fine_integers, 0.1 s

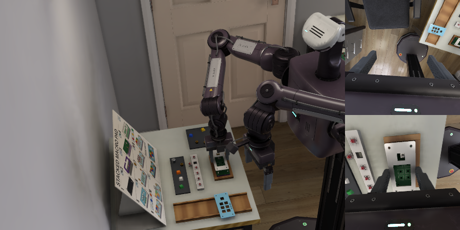R 343 -257 57, 0 -1 -100, -98 21 0, 55. L 402 193 442, 0 0 -100, 0 -100 0, 110. Base. Camera 877 1077 1532, -20 -74 -65, -94 33 -9
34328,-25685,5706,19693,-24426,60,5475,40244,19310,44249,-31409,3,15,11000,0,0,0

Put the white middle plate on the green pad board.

34062,-25193,4635,19657,-24438,0,4725,40305,19295,44223,-31415,4,4,11000,5,-1,0
